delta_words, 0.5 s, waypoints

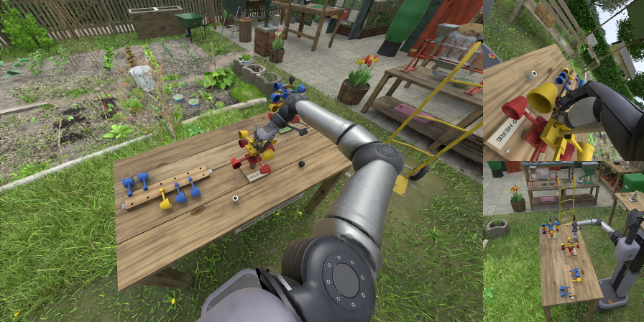R 81 463 450, -12 99 3, -89 -9 -45, 1, tips 13 31 104, 20 45 105, 5 45 105, -9 36 47. Base. Head -33 50. Camera 647, 0 77 64, 100 0 0

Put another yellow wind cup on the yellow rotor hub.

R down 10 near 1 tipaway 2 tipleft 1 close 1t502514495i499493498m499493496r500500500 B500500500 E501500
